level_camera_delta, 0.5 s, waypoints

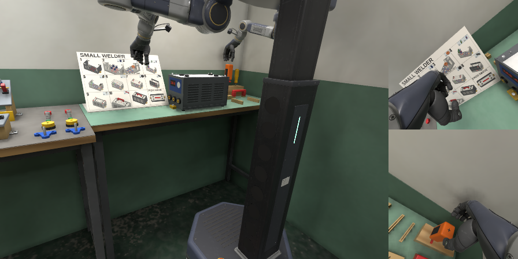R 244 24 1574, 0 100 1, -51 -1 86, 57, tips 15 11 124, 21 83 125, 4 83 125, -13 84 122, -28 86 109. L -240 67 1061, 0 100 0, 56 0 -83, 16, tips 17 -25 106, 17 -69 107, 7 -43 74, -10 -41 66, -21 -39 60. Base. Camera 1104, 2 34 94, 100 -5 0

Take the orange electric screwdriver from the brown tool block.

R499512500500496500501t500500500i500499500m500500500r500500500 L500500500500500500501t500500500i500500500m500500500r500500499l500500500
